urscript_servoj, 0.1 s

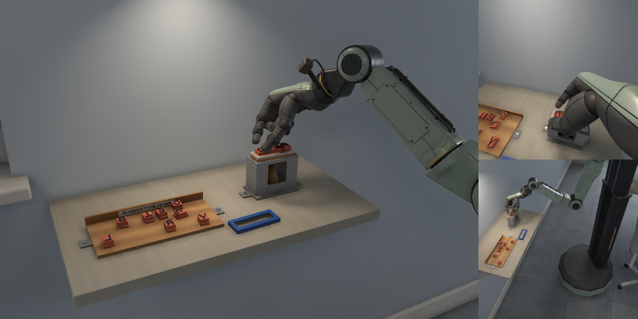R joints 16 10 113 10 -77 35, 662 -85 130, 33 41 -85, 79 -62 1, 14, tips 20 33 149, 20 80 150, 8 52 88, -13 48 79. Torso joints 715. Base. Camera 251 764 511, 44 -80 -41, -87 -49 1
servoj([0.2840, 0.1814, 1.9790, 0.1703, -1.3458, 0.6041])
rq_move(225)
set_thumb([0.020, 0.033, 0.149])
set_index([0.020, 0.080, 0.150])
set_middle([0.008, 0.052, 0.088])
set_ring([-0.013, 0.048, 0.079])
set_torso([0.715])
set_base([0.000, 0.000, 0.0000])

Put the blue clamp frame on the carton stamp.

servoj([0.1803, 0.1820, 2.0435, 0.0427, -1.4458, 0.6249])
rq_move(200)
set_thumb([0.020, 0.024, 0.149])
set_index([0.019, 0.088, 0.150])
set_base([0.000, 0.000, 0.0003])
